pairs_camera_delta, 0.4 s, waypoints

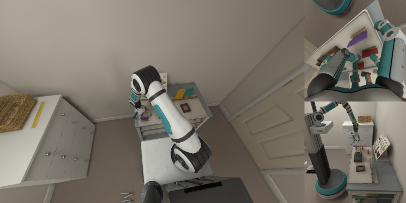R -92 130 1014, 20 56 80, -15 -79 59, 62, tips 0 11 131, 76 -25 146, 31 43 147, -31 42 147, -76 -25 147. Base. Camera 1050, 0 -58 -82

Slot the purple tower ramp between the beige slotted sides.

position x=+3 y=+13 z=+20 rotation rx=+1.8 ry=+0.3 rz=-0.2 thumb thumb_x=+0 thumb_y=+0 thumb_z=+0 index index_x=+0 index_y=+0 index_z=+0 middle middle_x=+0 middle_y=+0 middle_z=+1 ring ring_x=+0 ring_y=+0 ring_z=+0 little little_x=+0 little_y=+0 little_z=+0 | base forward=+0 left=+0 turn_left=+0.0
